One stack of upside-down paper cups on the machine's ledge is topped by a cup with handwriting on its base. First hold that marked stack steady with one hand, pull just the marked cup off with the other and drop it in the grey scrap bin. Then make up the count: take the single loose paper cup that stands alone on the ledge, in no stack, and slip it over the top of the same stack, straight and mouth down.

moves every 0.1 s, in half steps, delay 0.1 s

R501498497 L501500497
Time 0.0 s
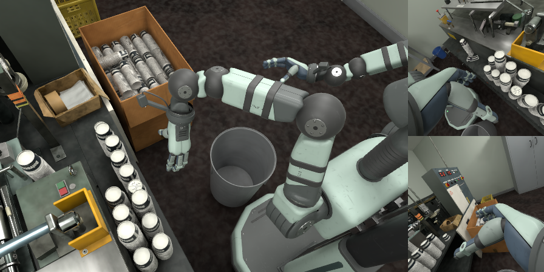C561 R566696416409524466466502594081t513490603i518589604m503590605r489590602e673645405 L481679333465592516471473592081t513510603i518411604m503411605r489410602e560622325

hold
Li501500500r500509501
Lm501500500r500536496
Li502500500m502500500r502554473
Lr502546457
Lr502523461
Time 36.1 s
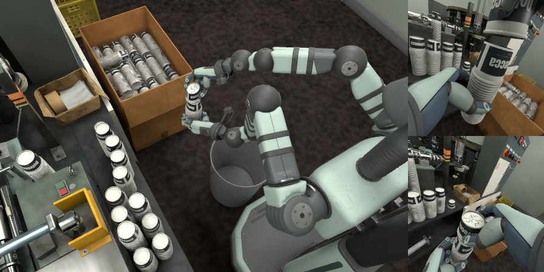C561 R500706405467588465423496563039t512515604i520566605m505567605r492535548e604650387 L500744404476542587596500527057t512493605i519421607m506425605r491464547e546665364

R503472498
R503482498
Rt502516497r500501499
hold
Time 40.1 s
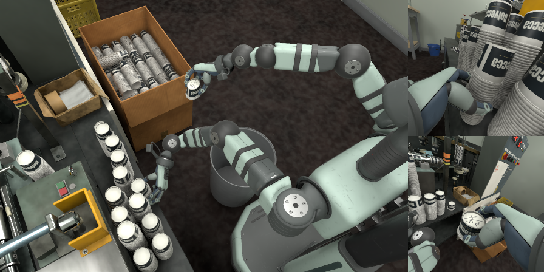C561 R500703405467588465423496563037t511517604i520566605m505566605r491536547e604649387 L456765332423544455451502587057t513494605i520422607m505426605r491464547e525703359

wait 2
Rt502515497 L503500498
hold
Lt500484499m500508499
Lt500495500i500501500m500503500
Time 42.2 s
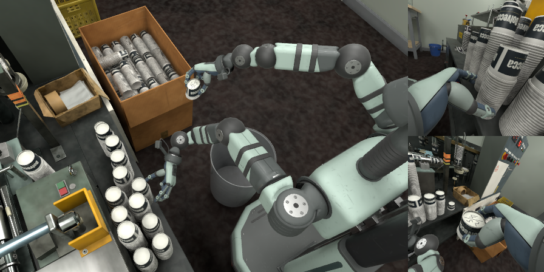C561 R500703405467588465423496563037t513516604i520566605m505566605r491536547e604649387 L468766339423546456451501587073t512502605i520414605m506419605r491466554e530700362

L530498535515506486500i500502500r500500501
L509500532520510480500i500502500
L497500528524510478500i500500499
L492500529525510476500i501497499
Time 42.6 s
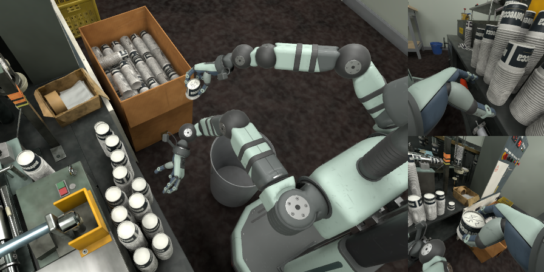C561 R500703405467588465423496563037t513516604i520566605m505566605r491536547e604649387 L471767347428562468456495590071t512503605i519419607m506419605r491466555e528689362

L491498530528510477500i501499499
Rt500516496 L492496532529508479500i500499498
L492494532530506480500
L495494532531506482500
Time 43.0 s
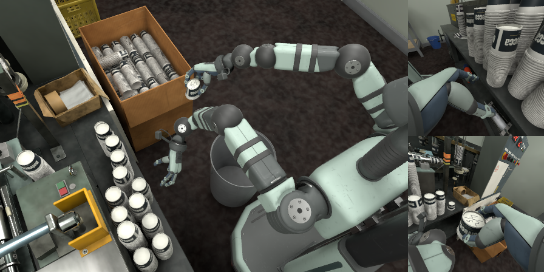C561 R500703405467588465423496563037t513517604i520566605m505566605r491536547e604649387 L469767355438578488460482590070t512503605i520420606m506419605r491466555e520677356

L495492532532504484500i500499499
L493490533533502485500
L492488536535500487500
Rt501513498i499490499m501491499 L491486537535500487500
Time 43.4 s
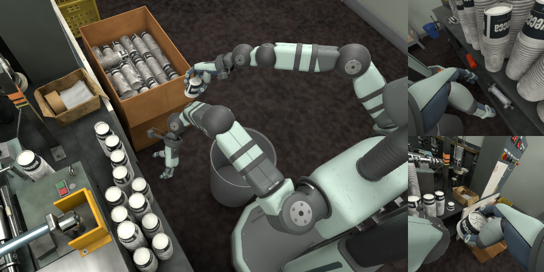C561 R500703405466588465423496563036t512518604i521567605m504567605r491536547e604649387 L468766362446584507459467585071t512503605i520419605m506419605r491466555e513669347

L491486534536498489500e474476460
L492484536534496490500e474482457
L491482534535494492500e472490461
Rt501515496i499493499m500494498 L490480535535492492500e472492456
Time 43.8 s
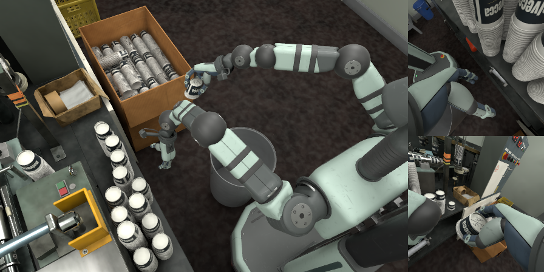C561 R500703405467588465423496563037t512517604i521565605m505566605r491536547e605649387 L466763372453584528454449573071t512503605i520419605m506419605r491466555e507664338

L490480535535490492500
L487478535533490493500
L486476533534488494500
L486476533534486494500
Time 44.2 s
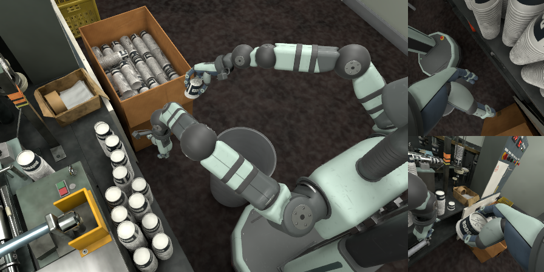C561 R500703405467588465423496563037t512517604i521566605m505566605r491536547e605649387 L463759380455577545445436554071t512503605i520419605m506419605r491466555e501663328

L485474531533486495500
L483472533531486496500
L482472531531484496500
L482472528533482495500
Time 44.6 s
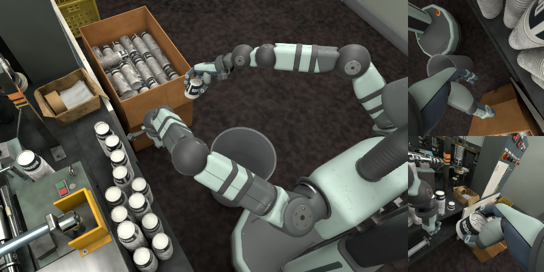C561 R500703405467588465423496563037t512517604i521566605m505566605r491536547e605649387 L459753388451566558438427530071t512503605i520419605m506419605r491466555e497665320

L482470528531480496500
Rt502515497i498492499m500493499 L480470527529480498500
L477470527529478498500
L478470524529478498500e485528477
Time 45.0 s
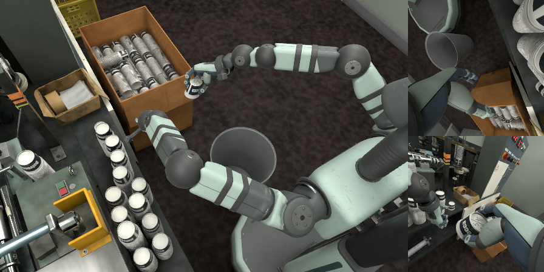C561 R500703405467588465423496563037t512517604i520566605m505566605r491536547e605649387 L453746394443553563434425503071t512503605i520419605m506419605r491466555e494668313

L476470522528478496500e485532477
L475470521528476496500e486534483
L475470521527476497500e490530485
R506502498 L474468519526474495500e492530491
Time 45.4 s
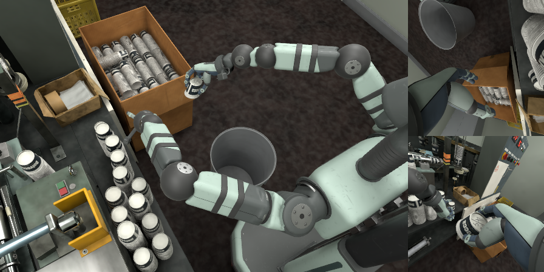C561 R500703405467588465423496563037t513517604i520566605m505566605r491536547e605649387 L446739400432540561434431472071t512503605i520419605m506419605r491466555e491674308

R518512498 L474468519526474495500e494526494
R534524497502500499500 L473470517524474496500e494528499
R547536496 L475470516524474496500e494532499
R553546494501500497500 L473470513524472496500e494540499
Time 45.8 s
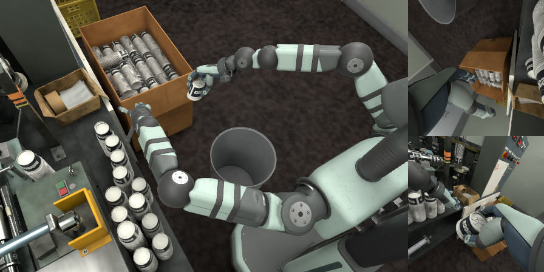C561 R505707404467588466423496563037t513517604i520566605m505566605r491536547e609646389 L440733403423533554439439450071t512503605i520419605m506419605r491466555e489680306

R558552493501500497500 L472470511523472495500e495546503
R562554493502498496500 L472472511522472493500e498542508
R565556494 L469472508522472493500e499538513
R567560492502500496500e512500511 L472470509522472493500e501540516
